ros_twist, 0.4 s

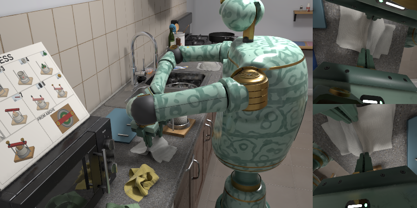R 389 -59 61, -3 -10 -99, 95 -32 0, 3. L 416 34 62, -7 -24 -97, -95 31 -1, 2. Base. Camera 128 1126 726, 20 -90 -39, -98 -21 -4

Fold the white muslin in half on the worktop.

right_twist: {linear: {x: -0.001, y: 0.000, z: 0.020}, angular: {x: 0.00, y: 0.00, z: 0.00}}
right_gripper: {position: 0.000}
left_twist: {linear: {x: 0.000, y: 0.000, z: 0.018}, angular: {x: 0.02, y: -0.01, z: 0.00}}
left_gripper: {position: 0.000}
cmd_vel: {linear: {x: 0.000, y: 0.000}, angular: {z: 0.000}}
